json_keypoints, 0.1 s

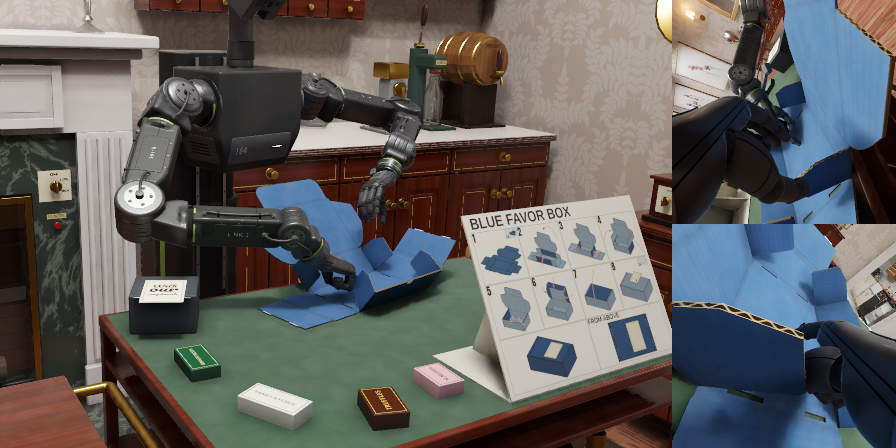R 455 -92 3, 4 10 -99, 36 93 11, 0, tips 28 65 79, 24 93 102, 5 34 53, -8 32 49, -19 32 46. L 376 126 122, 34 -23 -91, 9 97 -21, 42, tips 13 -13 105, 17 -67 105, 4 -69 105, -10 -69 102, -23 -71 91. Base. Camera 1396 -1247 556, -62 75 -26, 76 65 4
{"right": {"points": [450.3, -104.8, 121.9, 451.5, -101.7, 1.5, 458.7, -83.2, 3.7], "thumb": [27.8, 65.4, 79.4], "index": [24.4, 92.6, 101.5], "middle": [4.8, 33.9, 53.5], "ring": [-8.4, 32.0, 49.3], "little": [-18.8, 31.6, 46.1]}, "left": {"points": [335.5, 152.7, 231.4, 378.8, 156.0, 115.3, 373.1, 95.3, 128.1], "thumb": [12.7, -13.1, 104.6], "index": [17.2, -66.6, 105.3], "middle": [3.8, -69.2, 105.1], "ring": [-10.4, -69.0, 102.0], "little": [-22.9, -70.5, 91.5]}, "base": [0.0, 0.0, 0.000]}

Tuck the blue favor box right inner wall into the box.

{"right": {"points": [450.5, -102.2, 116.7, 450.9, -102.0, -3.7, 458.1, -83.4, -2.0], "thumb": [27.8, 65.3, 79.8], "index": [25.3, 87.0, 103.4], "ring": [-8.5, 32.1, 49.3], "little": [-18.7, 31.6, 46.2]}, "left": {"points": [334.4, 151.9, 226.7, 379.0, 155.5, 110.8, 372.4, 92.9, 124.2], "thumb": [12.7, -10.4, 104.5], "index": [17.2, -68.5, 105.3], "middle": [3.8, -67.8, 105.1], "ring": [-10.4, -69.6, 102.0], "little": [-22.9, -70.7, 91.7]}}
